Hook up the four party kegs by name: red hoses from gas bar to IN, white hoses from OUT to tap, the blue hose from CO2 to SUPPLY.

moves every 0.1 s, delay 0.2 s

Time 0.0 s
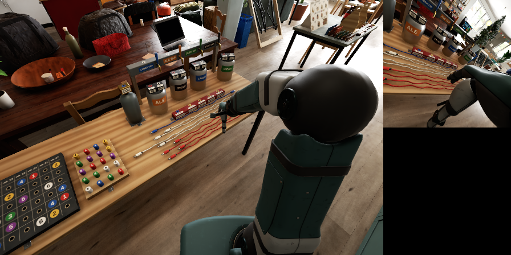C549 R535647386500600500498500600096t515488623i521606624m504606625e542536290

hold
R500498500
R500493500e500493500
R500486500e500485501
R500479500e500479500
R500475500e500477497
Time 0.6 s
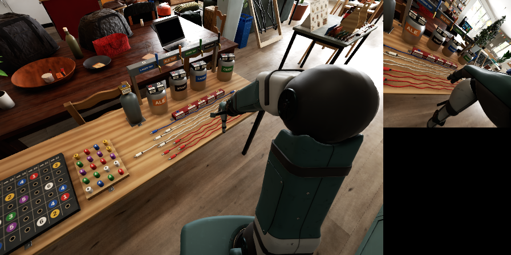C549 R535647386500600500498500600096t515488623i521606624m504606625e542536290

R500473500e500477496
R500475500e500478498
R501478500e500479500
R501479500e500479500
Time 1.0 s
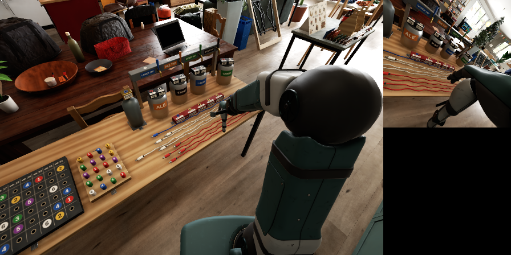C549 R535645386500600500498500600096t515488623i521606624m504606625e542536289

R500481500e500479501
R500480500e500479501
R500480500e500479501
R500479500e500479500
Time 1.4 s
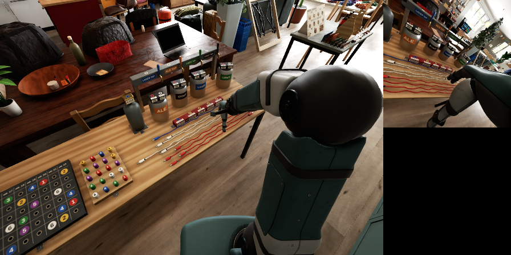C549 R535645386500600500498500600096t515488623i521606624m504606625e542536289

R500479500e500479500
R500479500e500479500
R500482500e500479502
R500487500e500482504
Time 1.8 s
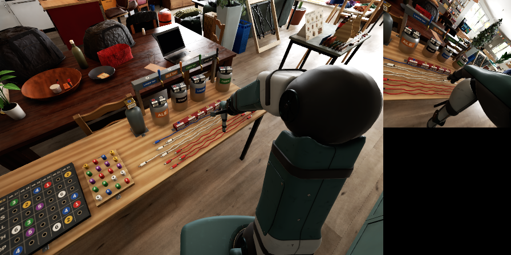C549 R535645386500600500498500600096t515488623i521606624m504606625e542536289

R500494500e500490503
hold
hold
hold
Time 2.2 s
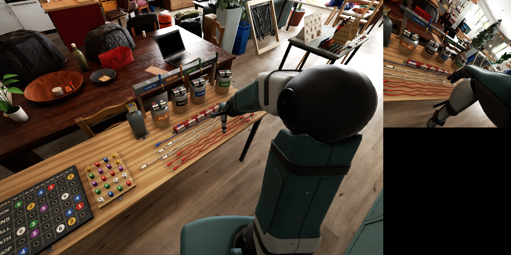C549 R535647386500600500498500600096t515488623i521606624m504606625e542536290

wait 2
B500500494
B500500482
R501500500 B500500466
B500500452
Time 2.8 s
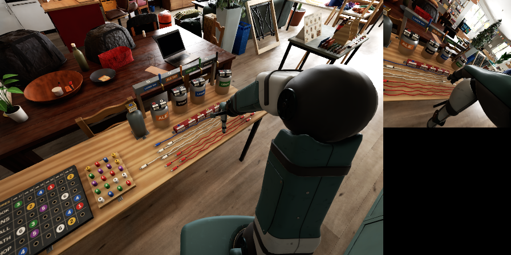C549 R535647386500600500498500600096t515488623i521606624m504606625e542536290

R501500500 B500500440
R501499500 B500500432
B500500427
R501500500 B500500423
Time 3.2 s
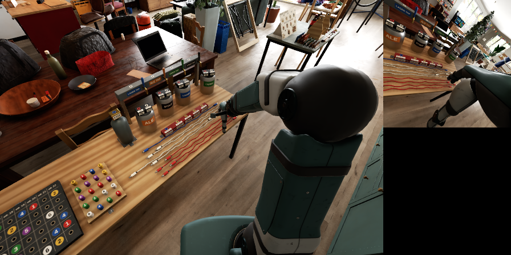C549 R536647386500600500498500600096t515488623i521606624m504606625e543536290

B500500423
B500500426
B500500432
B500500440
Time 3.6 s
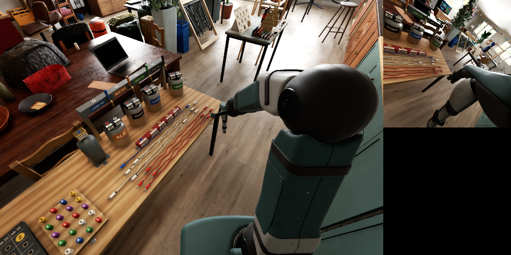C549 R536647386500600500498500600096t515488623i521606624m504606625e542536290

B500500452
R500499500 B500500465
R499499500 B500500480
B501500493
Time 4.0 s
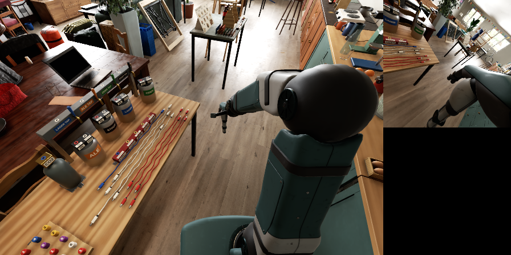C549 R536647386500600500498500600096t515488623i521606624m504606625e542536290

R499500500 B506500500
B514500501
B523500500
B532500500
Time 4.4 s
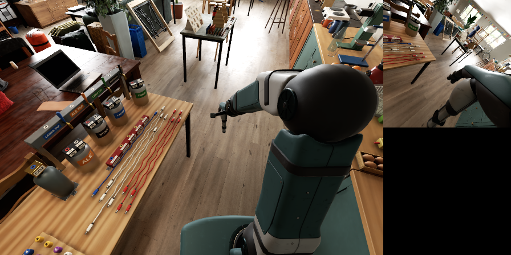C549 R535646386500600500498500600096t515488623i521606624m504606625e542536292

B540500500
B547500500
B553500500
B559500500
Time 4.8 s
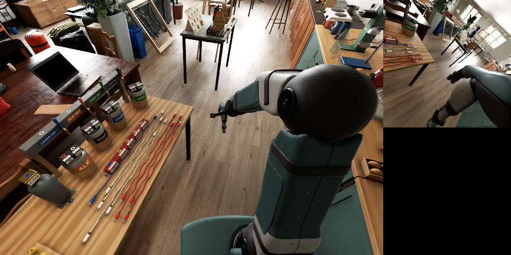C549 R535647386500600500498500600096t515488623i521606624m504606625e542536293

B564500500
B568500499
B571500499
B573500499
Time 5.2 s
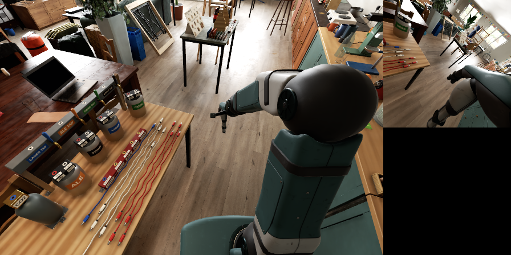C549 R535647386500600500498500600096t515488623i521606624m504606625e542536294

B574500500
B574500500
B572500500
B570500500
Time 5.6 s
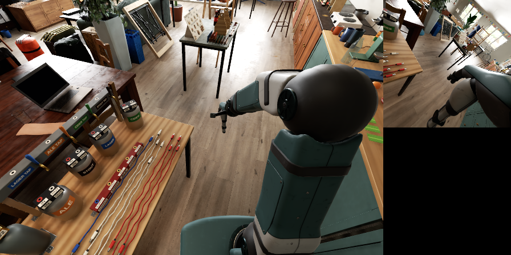C549 R535647386500600500498500600096t515488623i521606624m504606625e541536294

B567500500
B562500500
B557500499
B550500499
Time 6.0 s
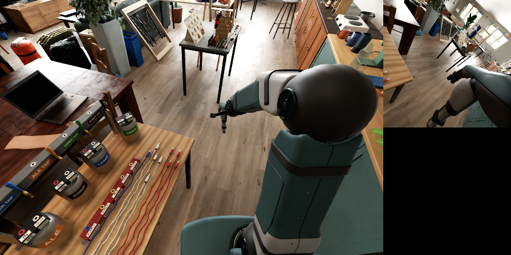C549 R535647386500600500498500600096t515488623i521606624m504606625e542536293

B544500500
B536500500
B528500500
B520500500
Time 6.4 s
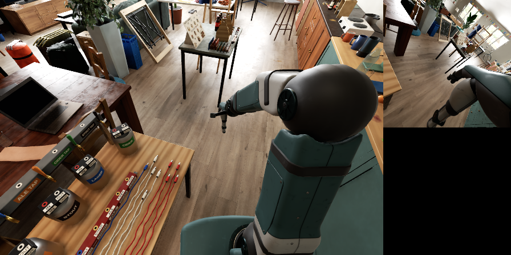C550 R535647386500600500498500600096t515488623i521606624m504606625e542536291

B511500500
B504500501
B500500507
B500500515
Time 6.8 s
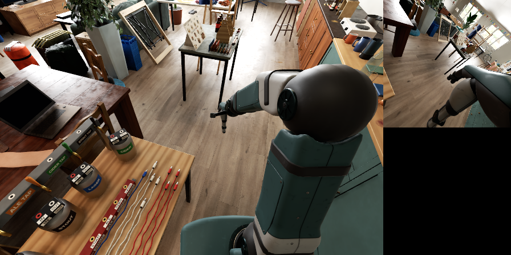C550 R535647385500600500498500600096t515488623i521606624m504606625e542536290

B500500525
R499500500 B500500533
B500500542
B500500549
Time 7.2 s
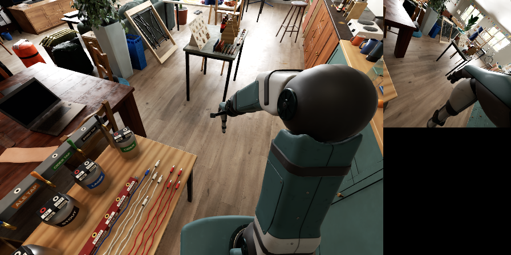C549 R535647386500600500498500600096t515488623i521606624m504606625e541536290

R500500500 B500500556
B500500562
R499500500 B500500568
B500500573
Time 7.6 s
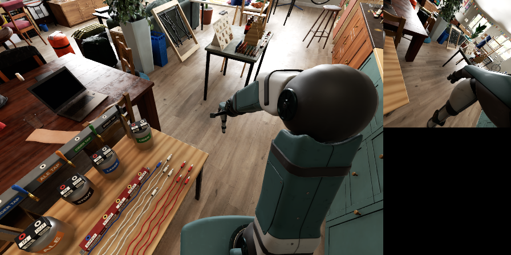C549 R535647385500600500498500600096t515488623i521606624m504606625e540536290

B500500577
B500500581
B500500584
B500500586
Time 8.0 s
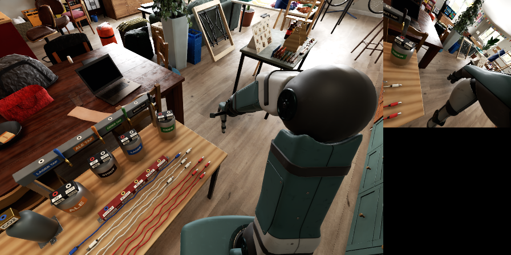C549 R535647385499600500498500600096t515488623i521606624m504606625e540536290

B500500586
B500500586
B500500585
B500500584
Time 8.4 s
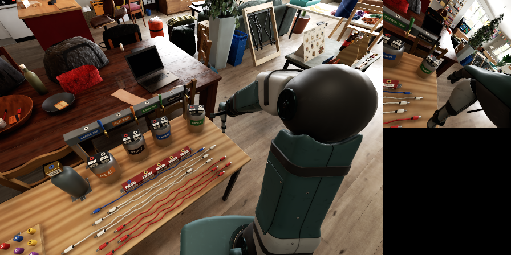C549 R535647385499600500498500600096t515488623i521606624m504606625e540536290

B500500582
B500500577
B500500572
B500500567
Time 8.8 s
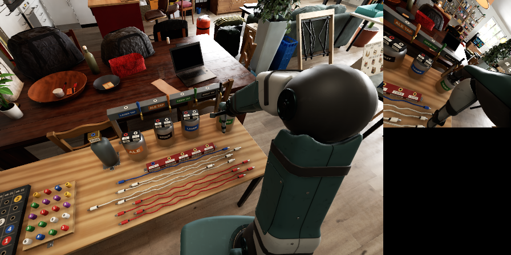C549 R535647385500600500498500600096t515488623i521606624m504606625e542536290

B500500562
B500500555
R500500500 B500500547
B500500539
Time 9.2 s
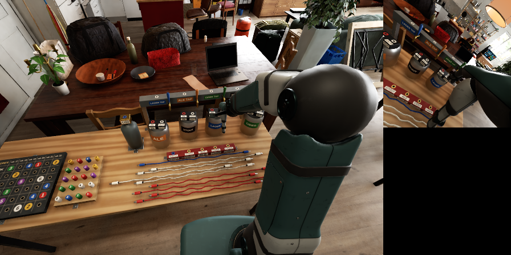C549 R535647385500600500498500600096t515488623i521606624m504606625e541536290

B500500532
R501500500 B500500524
B500500515
R501500500
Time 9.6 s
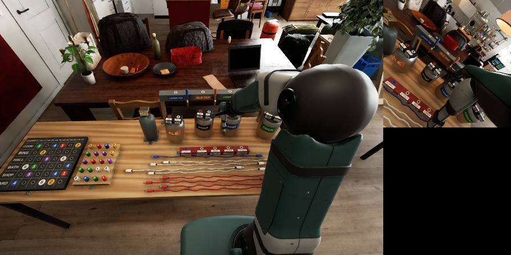C549 R535647386500600500498500600096t515488623i521606624m504606625e541536290

hold
hold
Rm500499500 B500500500
Ri498500500m500485500
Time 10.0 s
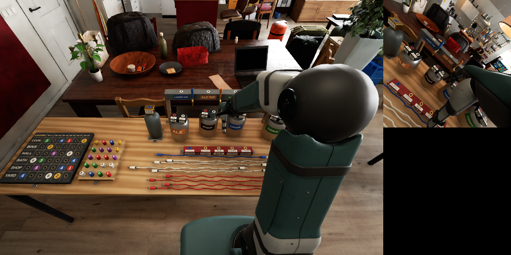C549 R535647385500600500498500600096t515488623i521606624m504606625e542536290

Ri496500500m500453485
Ri495500500m501445465
Rm502458453
Ri498500500m502482464
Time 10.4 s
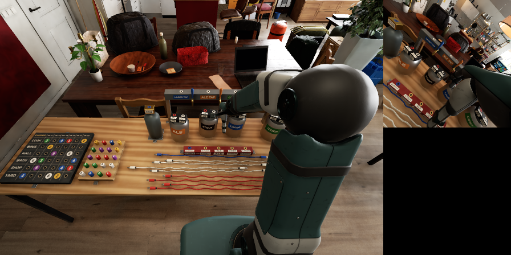C549 R535647385500600500498500600081t515488623i518606624m504562611e542536290

hold
Rm501498494
hold
R503502498t500511501i499489501m500500499
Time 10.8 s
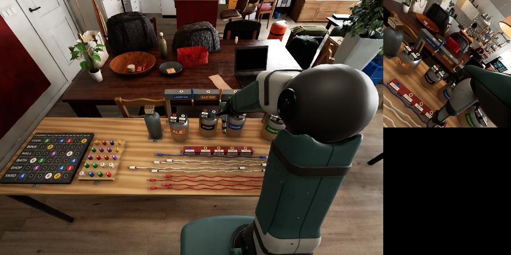C549 R535647385500600500498500600072t515488623i516605624m506544575e542536290

R508505495501500499500
R517512489502499497500t500513501i500487500
R526519483502499495500t500510496i500487490
R534524477502499493500t500512490i501486485
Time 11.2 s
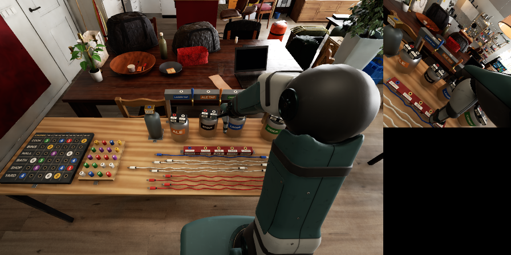C549 R540650382503600502497498600052t515501624i515591625m506544574e542536290

R539527475503499492500t501513483i501489484
R541529474503500491500i501491491
R541529474503500491500t501511491i501490497
R541529474502501491500t501511496i501494499
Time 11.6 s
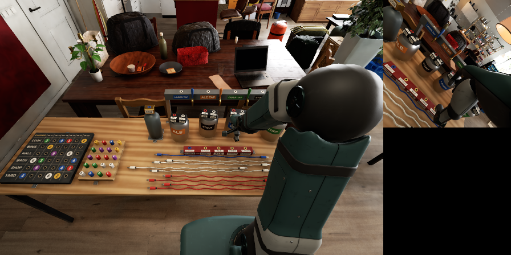C549 R554660374512599506496495600030t517515610i516576608m506544574e546537292

R542529474501502491500t501510499i501495500
R542529474501502490500t499501499i500497499
R542529474501502490500t500506498i502490496m500500497
R542528474501502490500t500499500i500499500m499500500
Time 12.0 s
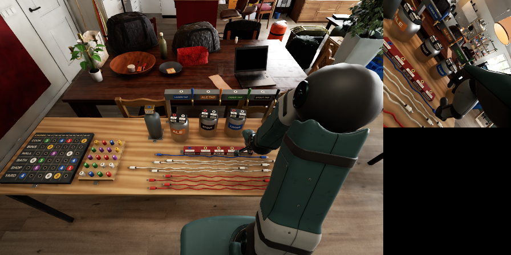C549 R570672363525597508497493600016t517525606i517569608m506544574e553541298

R542528475500503490500t501501500i500500501m500500501
R543529475500503490500t501506498i501495498m500500499
R542530473499504490500t500501501i499502501m500500501
R541529472498504490500i499503501
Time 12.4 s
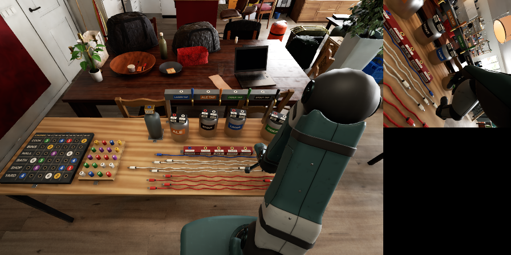C549 R588684353539592507500492600012t518527606i518565607m506544574e565549308

R541529473498504489500
R538528475498504490500t500498500
R535528478498503491500
R526525483498503493500
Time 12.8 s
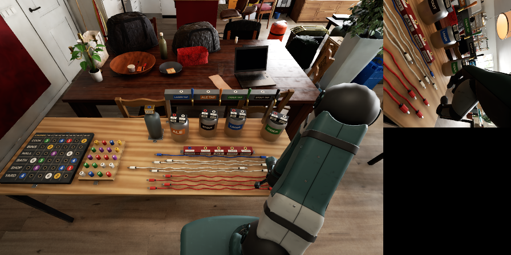C549 R604696342551586503504494600013t517527607i517568608m506544574e580562314

R516520490
R507513495499501498500
R503506498
hold
